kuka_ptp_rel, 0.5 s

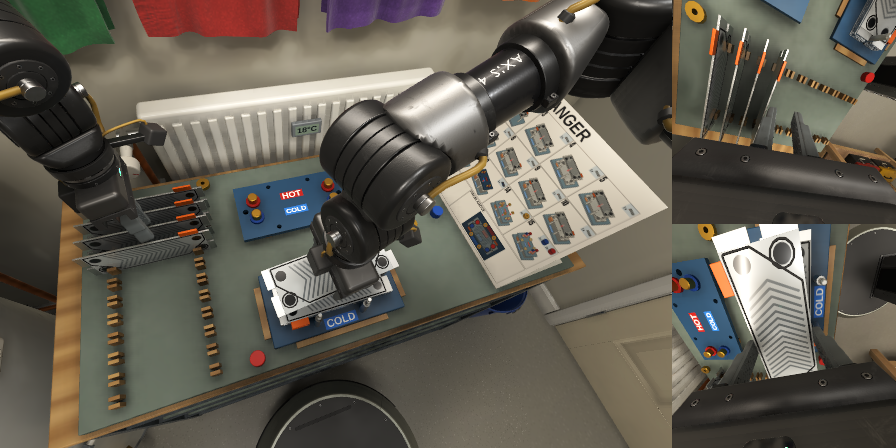R joints 94 4 -110 113 -70 -11 -78, 423 -29 154, 12 5 -99, -99 -10 -12, 75. L joints 101 22 -125 80 -62 25 67, 568 233 170, -16 -8 -98, -97 -15 17, 22. Torso joints 817. Base. Camera 267 73 638, 42 -25 -87, -32 -94 12

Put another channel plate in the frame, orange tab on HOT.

R: PTP_REL {A1 -3.81, A2 -0.14, A3 -1.61, A4 -5.81, A5 0.47, A6 3.28, A7 -0.16}
R: GRIP(66.2)
L: PTP_REL {A1 -1.23, A2 4.52, A3 -1.19, A4 3.25, A5 2.53, A6 -11.11, A7 -9.29}
